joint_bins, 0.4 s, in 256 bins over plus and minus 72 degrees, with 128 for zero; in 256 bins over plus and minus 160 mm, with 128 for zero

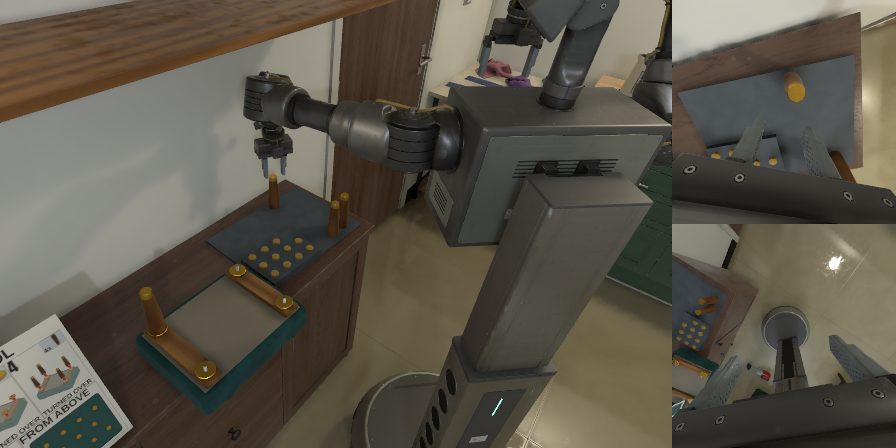R joints 159 8 -123 113 -40 55 -160, 380 -70 582, 0 0 -100, 0 -100 0, 110. L joints 84 49 -102 63 -74 4 122, 560 511 177, -1 0 -100, 30 -95 0, 47. Torso joints 877. Base. Camera -652 525 970, 76 -14 -64, -14 -99 6

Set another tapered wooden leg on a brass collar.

128 128 128 129 128 128 129 255 126 117 122 107 132 137 121 109 129 128 128 128
